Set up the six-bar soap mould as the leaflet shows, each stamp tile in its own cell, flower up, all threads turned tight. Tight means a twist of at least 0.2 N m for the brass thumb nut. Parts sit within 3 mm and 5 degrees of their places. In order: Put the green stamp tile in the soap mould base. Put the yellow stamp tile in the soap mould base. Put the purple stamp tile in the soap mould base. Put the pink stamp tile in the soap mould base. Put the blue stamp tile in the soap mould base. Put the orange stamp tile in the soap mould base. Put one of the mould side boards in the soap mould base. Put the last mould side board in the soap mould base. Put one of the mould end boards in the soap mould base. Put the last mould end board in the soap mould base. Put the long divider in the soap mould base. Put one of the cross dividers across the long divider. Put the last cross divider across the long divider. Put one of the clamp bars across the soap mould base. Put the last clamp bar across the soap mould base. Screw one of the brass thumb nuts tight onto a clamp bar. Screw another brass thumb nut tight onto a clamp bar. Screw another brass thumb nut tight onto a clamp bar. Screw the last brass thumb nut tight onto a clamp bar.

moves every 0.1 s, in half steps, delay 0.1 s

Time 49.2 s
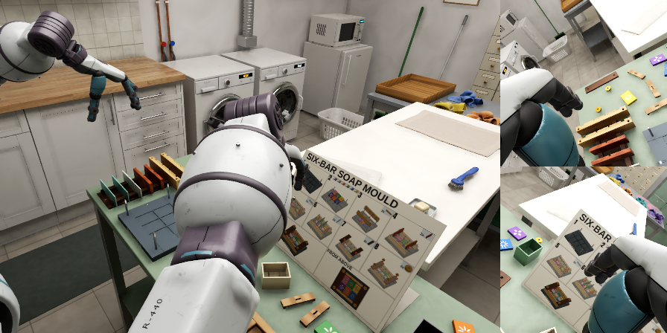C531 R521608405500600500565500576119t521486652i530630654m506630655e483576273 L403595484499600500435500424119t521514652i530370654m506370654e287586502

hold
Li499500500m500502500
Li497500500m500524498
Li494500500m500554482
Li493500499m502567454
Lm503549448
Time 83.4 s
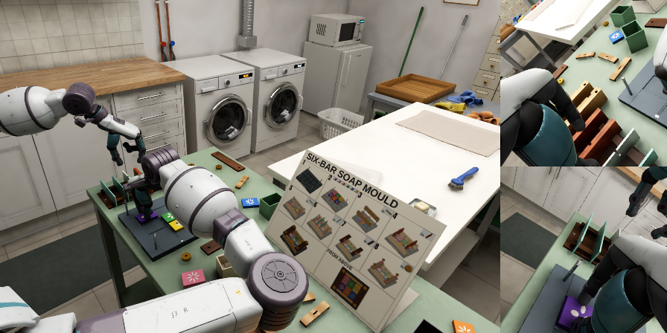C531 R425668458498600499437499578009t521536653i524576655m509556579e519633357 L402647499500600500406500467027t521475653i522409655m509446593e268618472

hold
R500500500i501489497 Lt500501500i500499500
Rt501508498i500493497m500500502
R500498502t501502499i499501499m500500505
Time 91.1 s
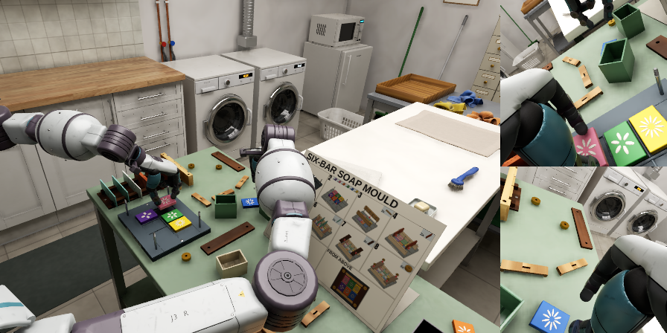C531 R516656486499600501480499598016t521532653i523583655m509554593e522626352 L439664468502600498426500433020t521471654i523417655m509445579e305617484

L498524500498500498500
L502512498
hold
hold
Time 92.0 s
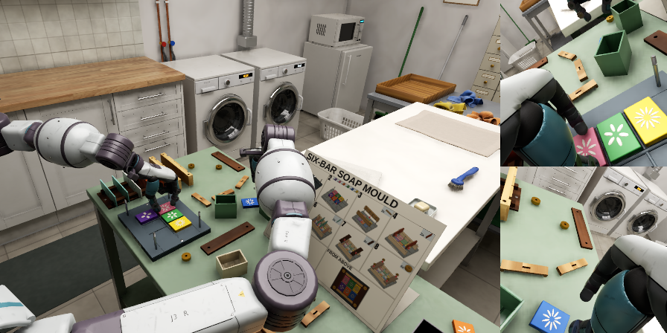C531 R515657486499600501480499598016t521532653i523583655m509554593e522626352 L438669468504600497426501433020t521471654i523416655m509445579e304620484

R480544497 Lt500501499i499496499m500500507
R472560494500502500500 Lt500503500i499494500m500502510
R474560496 Lt500504500i499493500m500503506
R484550499 Lt500504500i499496500m500502505
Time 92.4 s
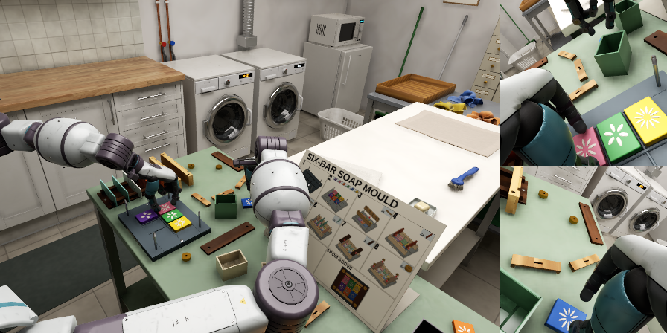C531 R510667485499600500481499598016t521532653i523583655m509554593e523630350 L438669468504600497426501433023t521472653i522412655m509446588e304620484

R494530500500500500500t500503500i500497500 L500492506i500499500m500499503
R498516500t500505500i500495500e502498498 L499480514t500501500m500498503
Re502494500 L498472534m500499501e486482495
Rt500504500i501495500 L496470564t500499500m500499501
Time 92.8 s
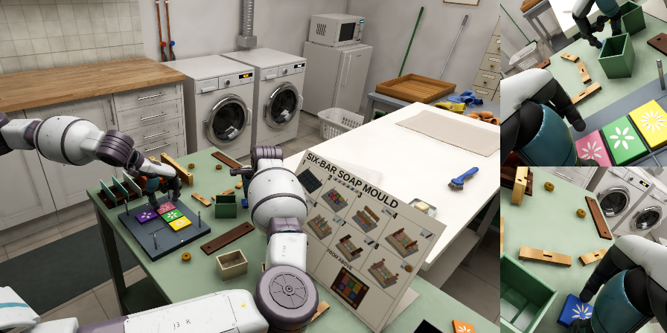C531 R509672486500600500481500598012t521535653i523581655m509554593e523633349 L438666470504600497425501433027t521475653i522410655m509446592e304619484

R500502500t500504500i501495500 L494468590502500502500
Ri501495500 L493470604
Rt500501499i500498499 L495466610502500502500e490488497
Rt500505498i500494498m500500498 L495466612502500502500e494484498
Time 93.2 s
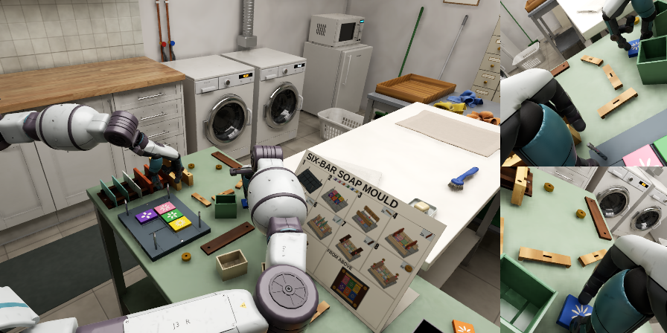C531 R509672486500600501481499598008t521537654i524577655m509554593e523633349 L437659490503600497425500433026t521475653i522410655m509446593e301617483

Rt501509497i501491497m500499496 L495466610504500502500
Rt501510497i502490497 L493466610504500502500
Rm500500496 L493470604
Rt501510498m500500496 L496472594504500500500e514486501
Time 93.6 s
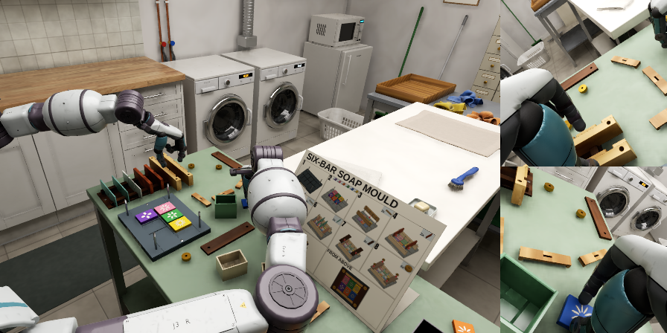C531 R509672485500600501481499598008t521536653i524577655m509554589e523633349 L435651517501600498425499434026t521474653i522410655m509446593e302614483

Rm500500496 L497476576e514486501
Rm500500496 L499480554
L498490532502500502500
Rm500500496
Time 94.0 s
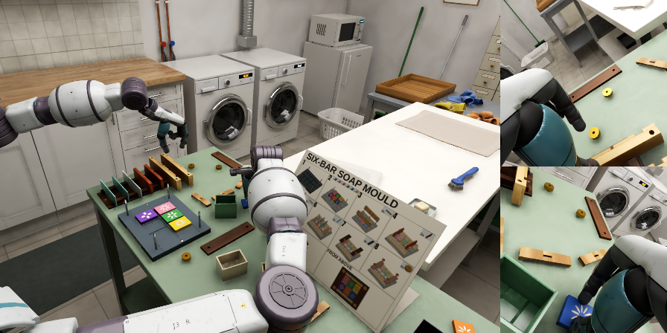C531 R509672486500600500481499598009t521537653i524577655m509554584e523633349 L435647529500600499425499434026t521474653i522410655m509446593e305612483

hold
Rm500500496
hold
R500492500
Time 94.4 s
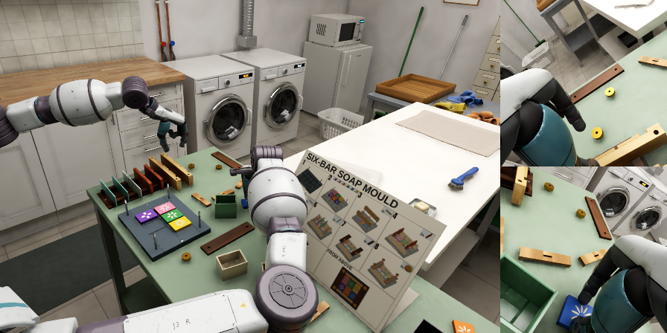C531 R509672485500600500481500598008t521537653i524577655m509554580e523633349 L435647530499600500425499434026t521474653i522410655m509446593e306612483

R500472500m500502499
R496448498
R490430493500498500500
R477422484500494500500e502462496
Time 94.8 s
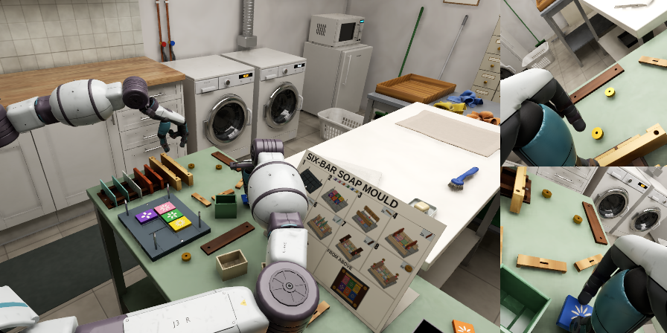C531 R509665485499600500481499598009t521537653i524577655m509556579e523631349 L435647530499600500425499434026t521474653i522410655m509446593e306612483

R462424473500492500500
R446430462500488500500
R431440451498484500500
R416454440498482500500e508482474
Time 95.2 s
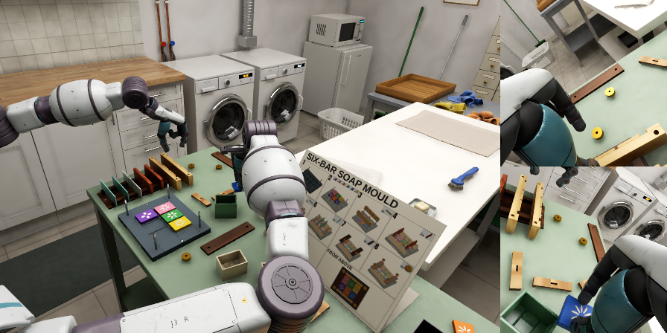C531 R497647477500600501472499596009t521537653i524577655m509556579e524623346 L435647530499600500425499434026t521474653i522410655m509446593e306612483

R406468436498480502500e508484472
R404480432498478502500e508492472
R400494431498476502500e508504476
R400510431498476502500e508510476
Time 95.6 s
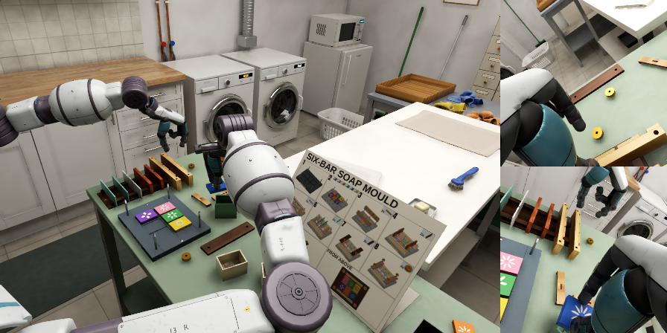C531 R478642465500600501459500591009t521537653i524577655m509556579e526621341 L435647530500600500425500434026t521474653i522410655m509446593e305612483

R402524432498478502500e508514476
R404532434500478502500e505518482
R406542434498478502500e505524486 L500500500
R412548440498480504500e503522490
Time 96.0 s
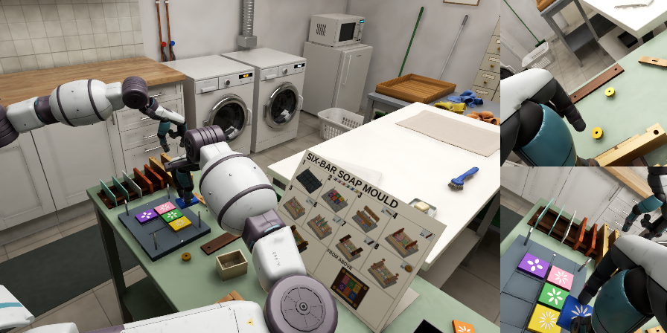C531 R455649448501600501443500582009t521537653i524577655m509556579e527624335 L435647530500600500425500434026t521474653i522410655m509446593e306612484

R419552447498482504500
R441548458498486502500
R467544476
R487532491
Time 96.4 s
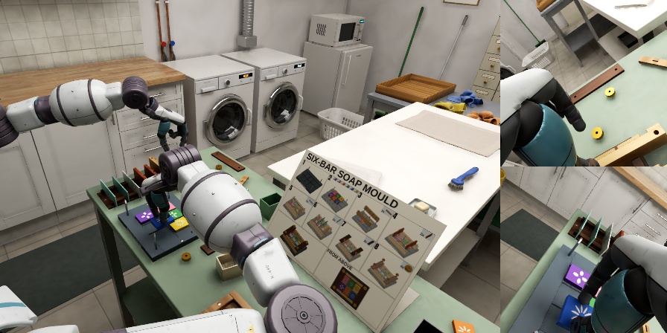C531 R442658440500600500435500576009t521537653i524577655m509556579e527628335 L435647530499600500425500434026t521474653i522410655m509446593e306612483

hold
hold
hold
R500500500
R500510500
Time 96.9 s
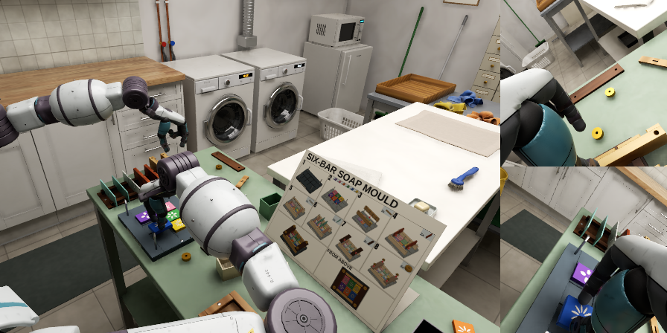C531 R441661439500600500435500576009t521537653i524577655m509556579e527630334 L435647530499600500425500434026t521474653i522410655m509446593e306612483

R502528498500502500500
R502536498
R500530500502502500500e503508490
R500518500
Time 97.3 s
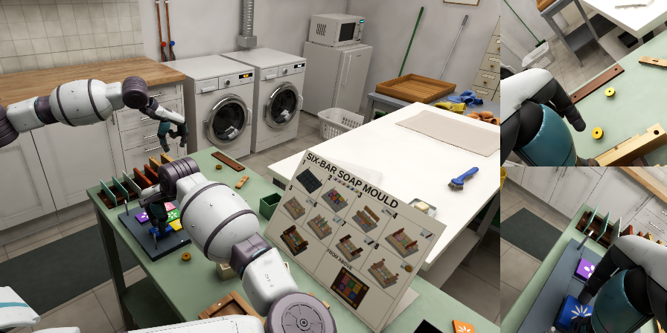C531 R441666439499600500436500577009t521537653i524577655m509556579e528633333 L435647530499600500425500434026t521474653i522410655m509446593e306612483

hold
hold
hold
hold
Lt500504501i501494501m499500505
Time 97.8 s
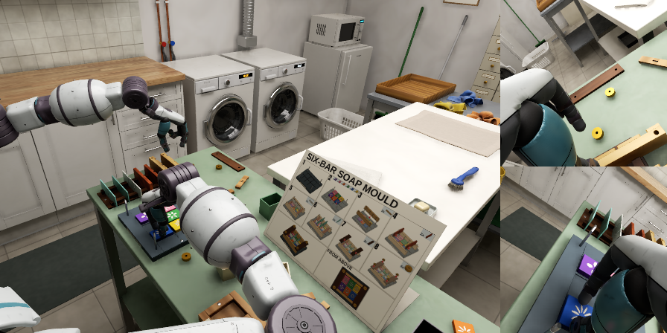C531 R441668439500600501436499577009t521537653i524577655m509556579e528633332 L435647530499600500425500434026t521474653i522410655m509446593e306612483

Lt500516502i500482502m499498523
Lt500529501i507470501m497473550
Lt500532498i508469498m500434554
Lt500525496i507479496m500435536
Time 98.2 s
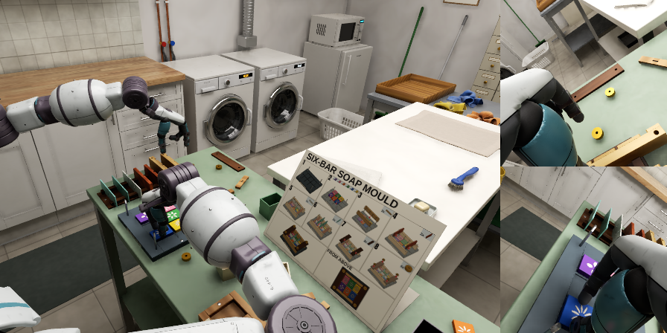C531 R441668439500600501436499577009t521537653i524577655m509556579e528633332 L435647530499600500425500434065t521495655i525385657m506435632e306612483

Lt500513497i506490497m503455511
Lm502478500
hold
hold
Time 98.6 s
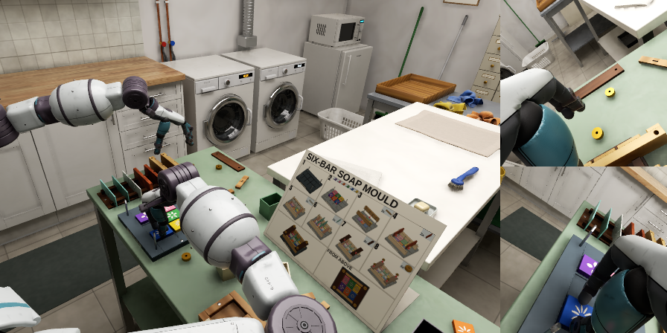C531 R441668439500600501436499577009t521537653i524577655m509556579e528633332 L435647530499600500425500434119t521514652i533375655m509372654e306612483

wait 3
L500502500t500492501i501499499m500503500
R500498500t501506498i500495498m500499504 L500504500t500489501i501503499m500506500
Rt500500499i499502500m500498509 L500506500t500487501i501506499m500509500
Rt500497500i499506500m500498512 L500508500t500488501i500507499m500511501
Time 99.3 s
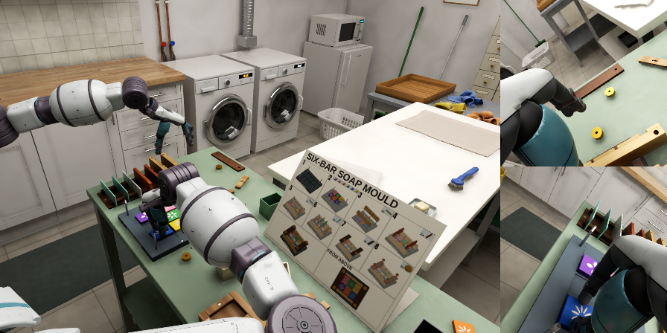C531 R441668439500600501436499577009t521537653i524577655m509556579e528633333 L435647530499600500425500434112t521507653i534377656m509373654e306612484

Rt500496500m500501506 L500508500t500489500i500508499m500511500
R502498500m500502504 L500506502t500489500i500509500m500511500
R512488495500502500500m500500503 L500506502t500489500i500510500m500511500
R527478486500504500500m500500502 L500506500t500488500i500510500m500511500
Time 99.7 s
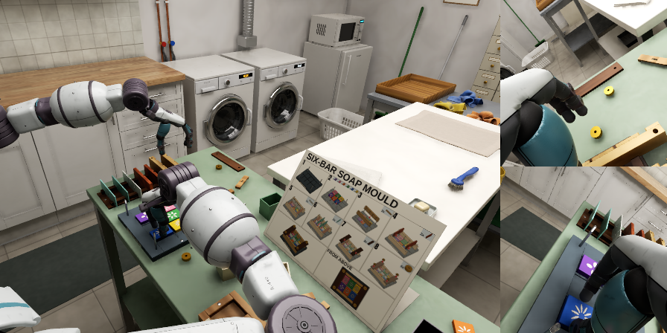C531 R442668439500600501436499577015t521533653i523583655m509555590e528632332 L435649530500600500425500434083t521491653i534389655m509388654e305613484

R556478468500508500500m500500502 L500506498t500489500i500511500m500511500
R583482453500512500500m500500501 L500506498t500490500i500511500m500511500
R602486442500514502500e509490390 L500506498t500492500i500511500m500511500
R608486439498516502500t500497500i499503500e506486382 L500506500t500492500i500511500m500511500
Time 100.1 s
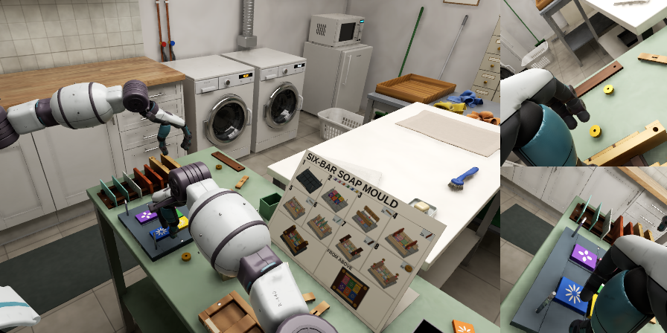C531 R453664433500600501441499581016t521533653i523583655m509555592e530632320 L435650530500600500425500434059t521480653i534401655m509400655e305614484

R610484439498516500500t500494500i499506500e499488386 L500506500t500492500i500511500m500511500
R610484439498516498500t500492500i499508500e493488393 L500506500t500491500i500511500m500511500
R610484439498516500500 L500506500t500498500i500505500m500505500
R610484439500516500500 L500506500t500497500i500504500m500504500
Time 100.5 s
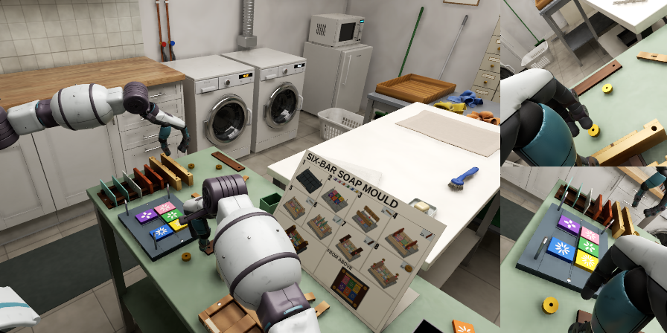C531 R477660419499600501451499587023t521528653i522588655m509554593e530629294 L435652530499600500425500434036t521470653i534414655m509414655e305614484

R610486439500516500500 L500506500t501500500i500501500m500501500
R610486439498516500500 L500506500t501496499i500503499m500503499
R610484439498516498500 L500506500t500498500i500501500m500501500
R610484439498518498500 L500506500t500498500i500501500m500501500
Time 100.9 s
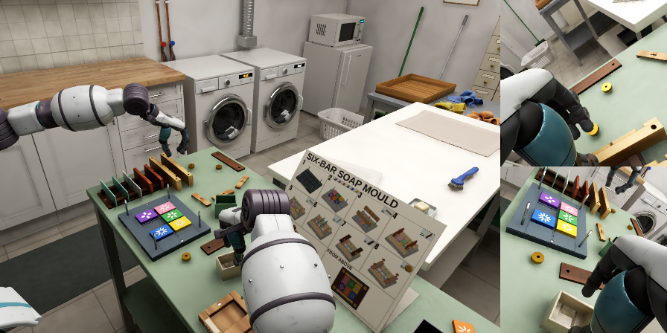C531 R504656403499600501464499593028t521525653i522591655m509554593e524627269 L435653530499600500425500434028t522467653i534419654m509418654e305615484

R610484441498518500500 L500506500t500495499i500502499m500502499
R610484441498516500500 L500506500t499500500i499500500m501500500
R610484439498516498500 L500506502t500501500i500499500
R610486439498516498500 L500506500i500498501m500499501
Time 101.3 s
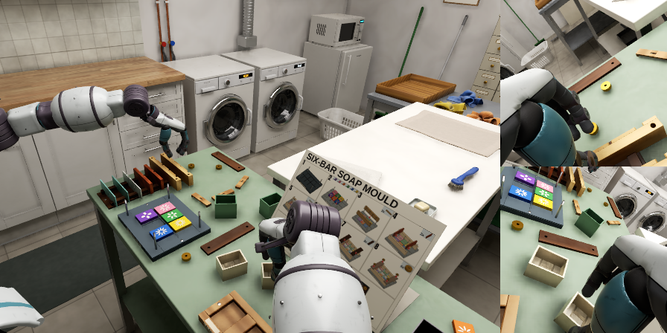C531 R528653390499600501476499597028t521525653i522591655m509554593e520626257 L435654530500600500425500434025t521464653i533420654m509419654e305615484

R610484439500516498500 L500506500
R610484439500516498500 L500506500
R610484439498516500500 L500506500
R610486441498516500500 L500506500
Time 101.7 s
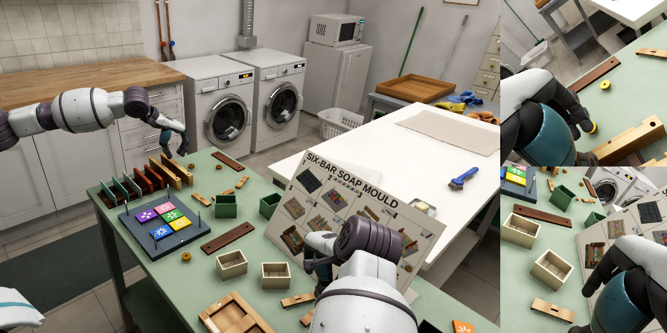C531 R553649376499600501488499599028t521525653i522591655m509554593e517625251 L435655530500600500425500434028t522466653i534418655m509418655e305616484

R610486441498516498500
R610484441498518498500
R612484445498518498500
R615486453500516498500
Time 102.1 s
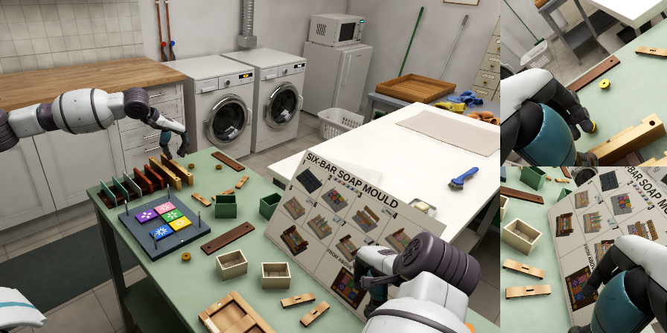C531 R574646364499600501499499600028t521525653i522591655m509554593e517624251 L435656530500600500425500434028t522466653i534418655m509418655e305616484

R620488466498518498500e521496543 Le500500502
R624490478498518498500
R636486497498520496500
R631492516498518498500
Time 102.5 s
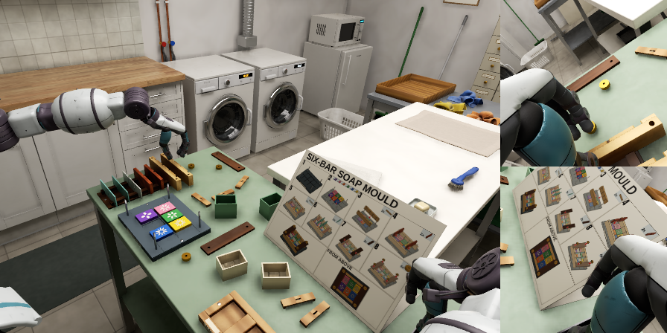C531 R599643355499600501511499599028t521525653i522591655m509554593e521624260 L435656530499600500425500434028t522466653i534418655m509418655e305616484

R618502534496516496500e534484618
R610510541496516496500
R594528540498516496500
R576554537498512496500
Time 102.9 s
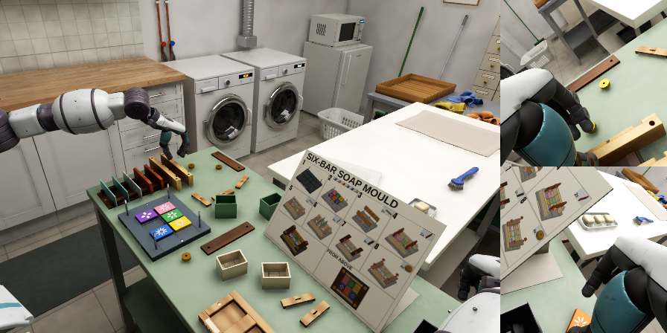C531 R626644359498600501523499597028t521525653i522591655m509554593e529621287 L435656530499600500425499434028t522466653i534418655m509418655e305617484

R550560525496508494500
R525550518
R509528509498502496500
hold
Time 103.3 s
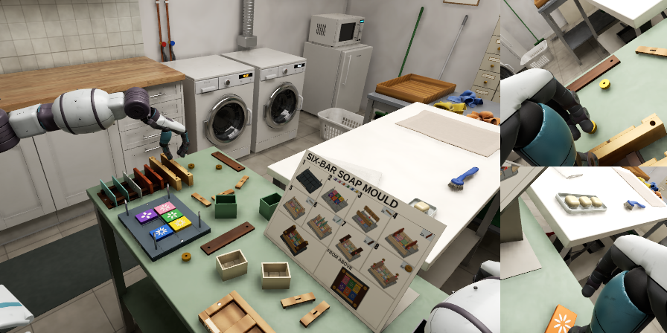C531 R637656365499600500530500596028t521525653i522592655m509554593e531622304 L435656530499600500425499434028t522466653i534418655m509418655e305617484

R500500502
hold
hold
hold
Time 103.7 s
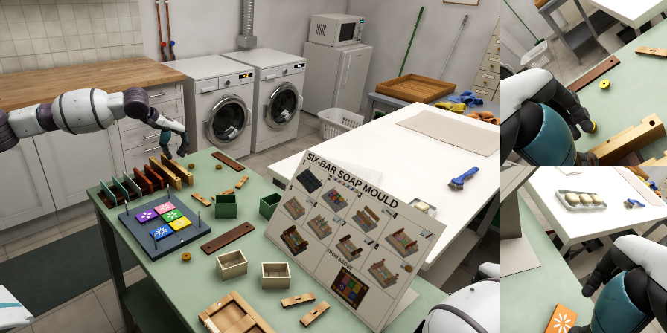C531 R637656365500600500530500595028t521525653i522592655m509554593e530622303 L435656530499600500425500434028t522466653i534418655m509418655e305617484

R500516500
R498534502 L500500500
R498554504
R498564506
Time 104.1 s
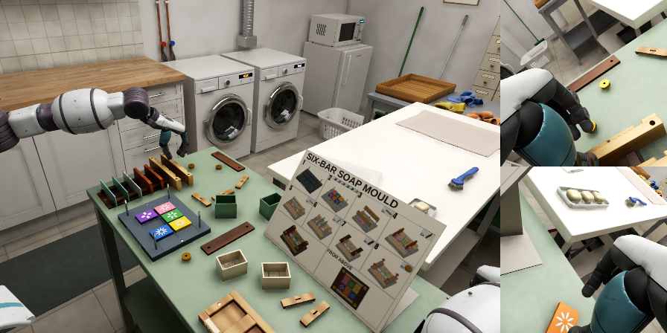C531 R637660365500600500530500595028t521525653i522592655m509554593e531624302 L435656530500600500425500434028t522466653i534418655m509418655e305617484

R498556504
R498540502t500502500i500498500
R498520500t500505500i500495500e499502490
R500508500e496498494
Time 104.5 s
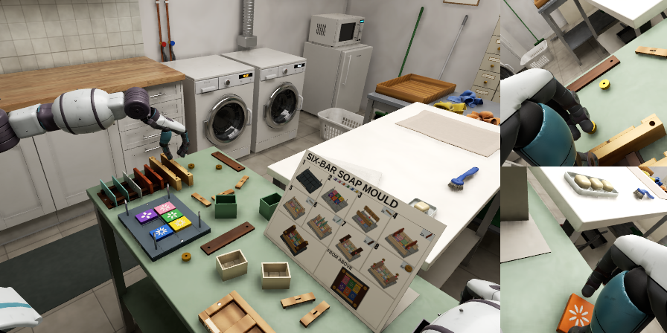C531 R637672366500600500530500595027t521525653i522591655m509554593e530630299 L435656530499600500425500434028t522466653i534418655m509418655e305617484

Ri500495500
Rt500503500i501495500
Rt500498500i500495500
R500502500i501494500
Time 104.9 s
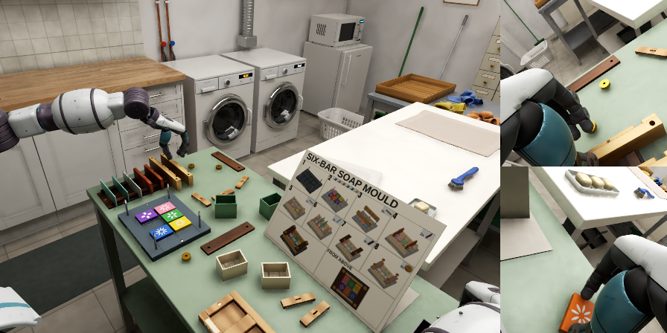C531 R637672366500600500530500595021t521529653i522586655m509554593e530630298 L435656530500600500425500434028t522466653i534418655m509418655e305617484

Ri500494500
Ri500498500
Rt501505500i501497499
Rt501509499i501493498m500500496
R500500500t501512498i501490497
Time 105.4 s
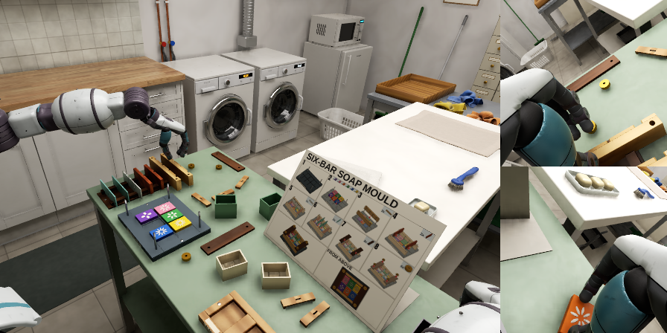C531 R637672366500600500530500595021t521526653i523582655m509554593e530630299 L435656530499600500425500434028t522466653i534418655m509418655e305617484

R500482500m500499496
R500458500m500500496
R498430498m500500496
R494410494500502500500m500500496
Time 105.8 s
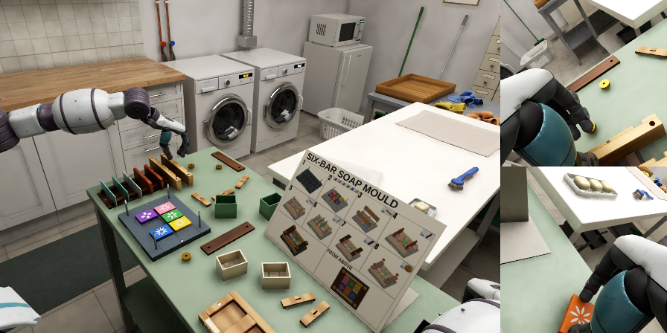C531 R637667366500600500530500595021t521527653i523582655m509554587e530627300 L435656530499600500425499434028t522466653i534418655m509418655e305617484

R477402482500504500500m500500496
R458408473500504500500e491478425
R436438466500504500500m500500496e485492393
R418470465500506500500
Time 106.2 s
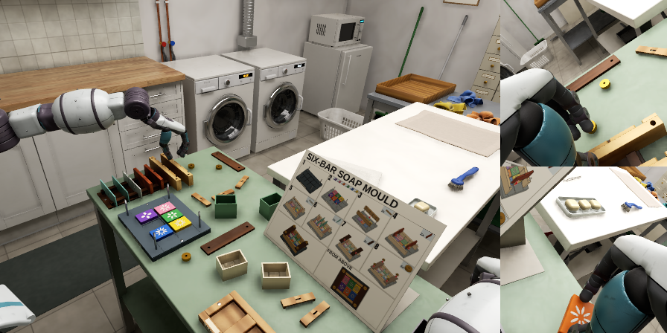C531 R630647362500600500532500595021t521527653i523582655m509554582e529622285 L435656530500600500425499434028t522466653i534418655m509418655e305617484

R404490466502506502500m500501497
R390496471502506502500
R379502482502508502500
R374506500502508504500
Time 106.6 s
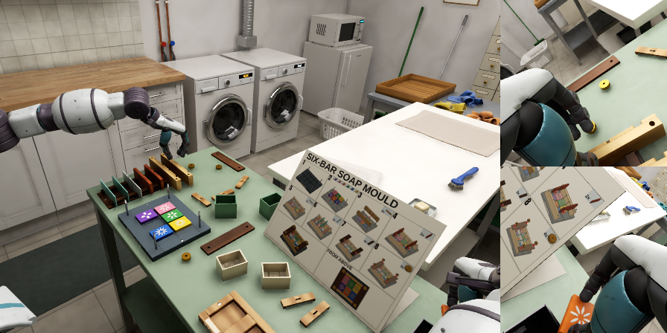C531 R608644355502600500537499593021t521527653i523582655m509555579e520624257 L435656530499600500425499434028t522466653i534418655m509418655e305617484

R375510518502508504500
R379512536502508504500
R383512551500508504500
R388512561500508504500
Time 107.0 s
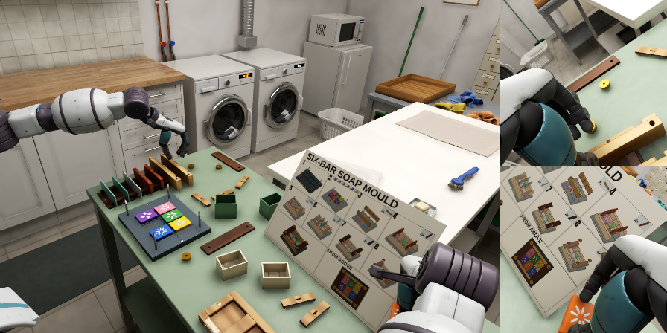C531 R582646361501600500544499590021t521527653i523582655m509555579e514624246 L435656530500600500425500434028t522466653i534418655m509418655e305617484

R390512565502508502500
R391512567502508502500
R392512565500508502500
R392512565500508502500
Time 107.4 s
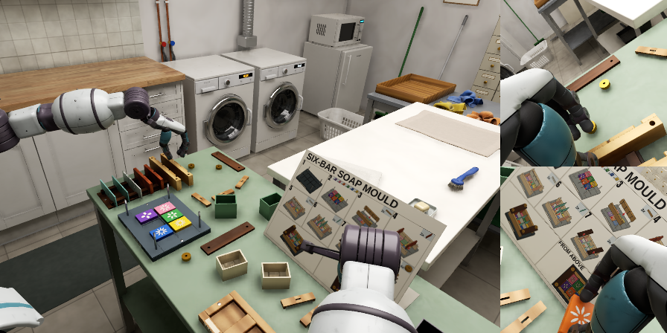C531 R558648375500600500550499587021t521527653i523582655m509555579e515624248 L435656530499600500425499434028t522466653i534418655m509418655e305617484

R392512565500508502500
R392512565500506502500e525500548 Le500500502
R394512565500506502500
R387510569500508500500
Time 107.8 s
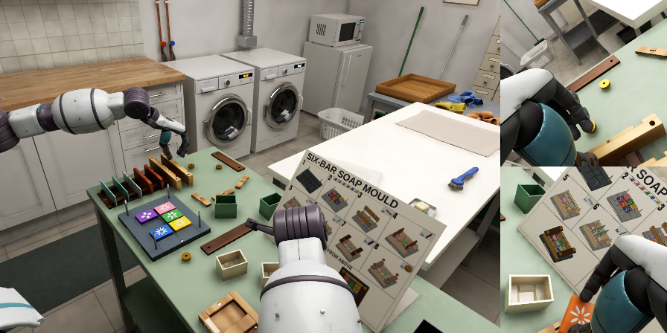C531 R538651387500600500554500584021t521527653i523582655m509555579e518625255 L435656530499600500425499434028t522466653i534418655m509418655e305617484

R387514569500508500500
R393510567500508500500
R394512565500508502500e529500606
R392512565500508502500
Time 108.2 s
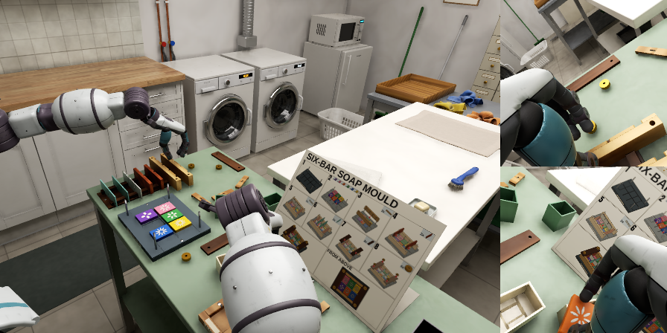C531 R513653402500600500559500580021t521527653i523582655m509555579e526626273 L435656530499600500425499434028t522466653i534418655m509418655e305617484

R392510563500508500500
R394512565498508500500e517502633
R391512567498506500500e509498643
R392510565500508500500e499498646
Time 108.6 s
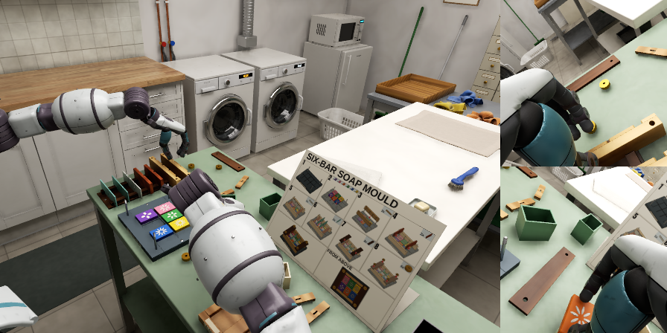C531 R490656417499600500565501576021t521527653i523582655m509555579e530626300 L435656530499600500425499434028t522466653i534418655m509418655e305617484

R392510565500508500500e488498650
R392510565500508500500e474498657
R392512565500508500500e464478650
R392512565500508500500e457436636
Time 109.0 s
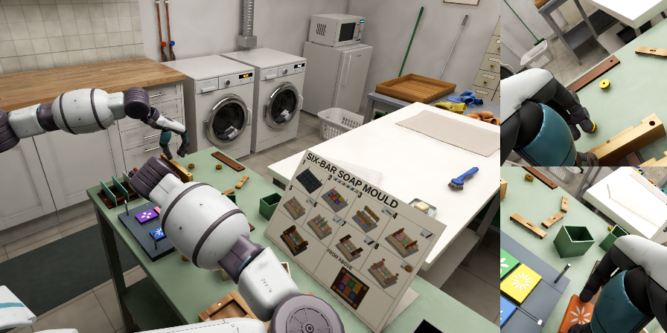C531 R466658431499600500569501572021t521527653i523582655m509555579e528626333 L435656530499600500425499434028t522466653i534418655m509418655e305617484

R396510561500506498500e450412621
R406508554500506498500e443418609
R423508545500506500500e444432589
R442506536500504502500e456450563
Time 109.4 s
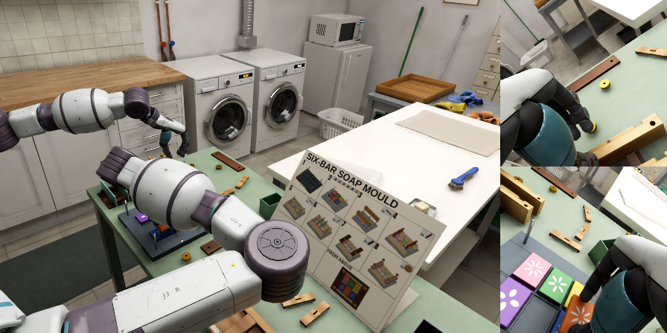C531 R444661445500600500573500568021t521527653i523582655m509555579e517611360 L435656530499600500425499434028t522466653i534418655m509418655e305616484

R462502524500502502500
R483500509
hold
hold
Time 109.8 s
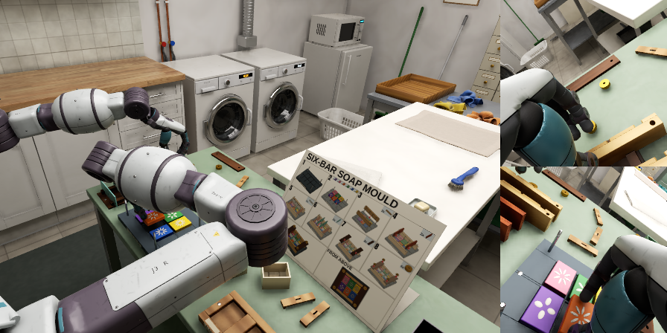C531 R434662451500600499575501566021t521527653i523582655m509555579e510604370 L435656530499600500425499434028t522466653i534418655m509418655e305617484

hold
R500518498504500502500
R500534496506502504500
R502534496
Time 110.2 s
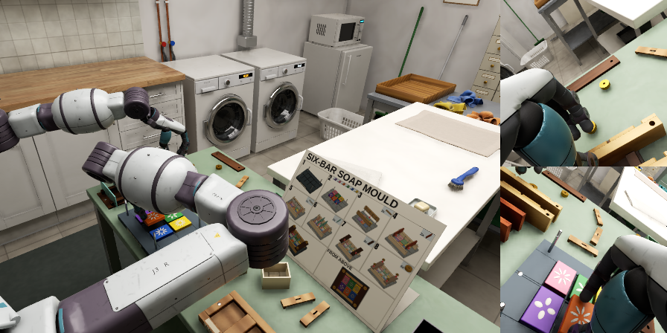C531 R435663451499600500575501566021t521527653i523582655m509555579e511605370 L435656530500600500425500434028t522466653i534418655m509418655e305616484

R502524498502500502500
R500512500
R498504500
hold
